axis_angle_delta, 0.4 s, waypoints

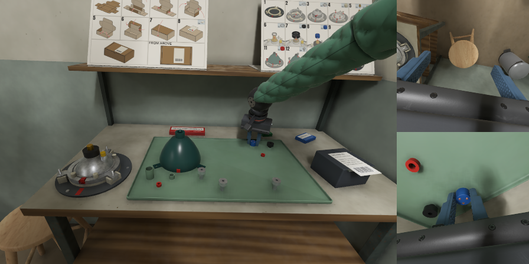R 944 -466 22, 22 -9 -97, 41 91 1, 25. L 571 438 296, 0 0 -100, 0 100 0, 110. Base. Camera 256 -224 401, 90 -1 -44, 1 -100 3

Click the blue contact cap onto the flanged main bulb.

right position: 0.1 0.0 0.0; gripper: 0.0
left position: 0.1 0.0 -0.1
base: 0.0 0.0 0.0
